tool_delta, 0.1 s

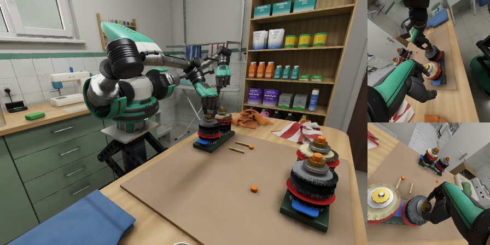R 108 240 753, 1 100 -1, 57 -1 -82, 22, tips 13 21 125, 15 70 125, 7 45 62, -10 43 56, -22 42 50. L 182 186 961, 0 100 0, 23 0 97, 28, tips 15 -17 124, 15 -76 125, 6 -44 74, -10 -41 66, -22 -39 60. Base. Camera 413, -1 35 94, 100 3 0

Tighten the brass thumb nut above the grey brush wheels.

R498500500500500443501t500500500i500501500m500500500r500500500l500500500 L500499500500500500501t500500500i500500500m500500500r500500500l500500500 B500500500
